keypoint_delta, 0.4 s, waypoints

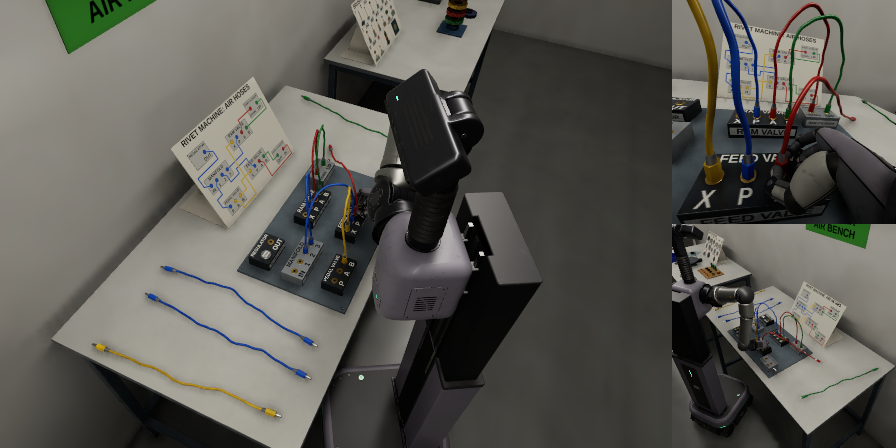R 103 1067 973, -54 76 -36, -60 -5 80, 2, tips 18 29 91, 16 50 92, 5 38 53, -9 36 47. Base. Camera 1118, 3 76 65, 100 -4 0

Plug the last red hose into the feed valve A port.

R505508492486500518494500514t501525480i506474478m500500500r500500500 B500500500
